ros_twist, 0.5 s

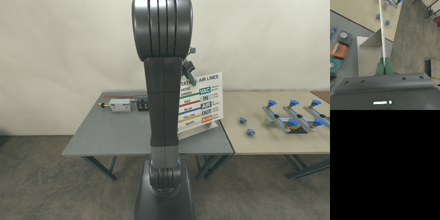R 457 -159 376, -25 -58 -78, -81 -31 49, 3. Base. Head 0 45. Camera -87 0 707, 71 0 -71, 0 -100 0

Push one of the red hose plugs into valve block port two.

twist: {linear: {x: -0.005, y: -0.116, z: 0.003}, angular: {x: 0.00, y: 0.01, z: 0.19}}
gripper: {position: 0.000}
cmd_vel: {linear: {x: 0.000, y: 0.000}, angular: {z: 0.000}}
head: {pan: 0.00, tilt: 0.00}
